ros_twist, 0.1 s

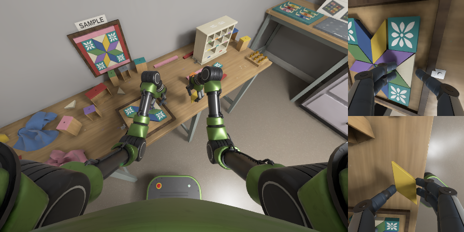R 619 -122 92, 1 0 -100, -71 -71 0, 37, tips 0 -27 145, 12 26 147, -12 27 146. L 594 113 31, -17 24 -96, 54 -79 -30, 39, tips 0 29 146, 12 -27 146, -12 -27 146. Base. Head 0 60. Camera 101 0 747, 50 0 -87, 0 -100 0

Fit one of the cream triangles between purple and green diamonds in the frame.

right_twist: {linear: {x: 0.000, y: 0.000, z: 0.000}, angular: {x: 0.00, y: 0.00, z: 0.00}}
right_gripper: {position: 0.022}
right_thumb: {thumb_x: 0.000, thumb_y: 0.000, thumb_z: 0.000}
right_index: {index_x: 0.000, index_y: 0.000, index_z: 0.000}
right_middle: {middle_x: 0.000, middle_y: 0.000, middle_z: 0.000}
left_twist: {linear: {x: -0.010, y: 0.019, z: 0.004}, angular: {x: 0.00, y: 0.00, z: 0.00}}
left_gripper: {position: 0.040}
left_thumb: {thumb_x: 0.000, thumb_y: 0.000, thumb_z: 0.000}
left_index: {index_x: 0.000, index_y: 0.000, index_z: 0.000}
left_middle: {middle_x: 0.000, middle_y: 0.000, middle_z: 0.000}
cmd_vel: {linear: {x: 0.000, y: 0.000}, angular: {z: 0.00}}
head: {pan: 0.00, tilt: 0.00}
